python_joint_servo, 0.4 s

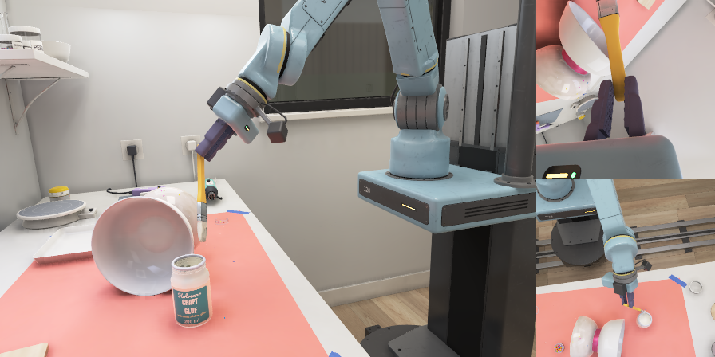R joints -41 34 -20 104 120 -8 -52, 641 236 1005, 69 4 -73, 44 78 45, 13. Torso joints 524. Camera 697 818 1078, -25 -94 -21, -96 27 -5
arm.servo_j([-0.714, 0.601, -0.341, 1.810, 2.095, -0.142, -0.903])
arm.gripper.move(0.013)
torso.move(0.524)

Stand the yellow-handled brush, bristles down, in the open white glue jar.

arm.servo_j([-0.629, 0.689, -0.092, 1.557, 2.322, -0.632, -1.156])
arm.gripper.move(0.000)
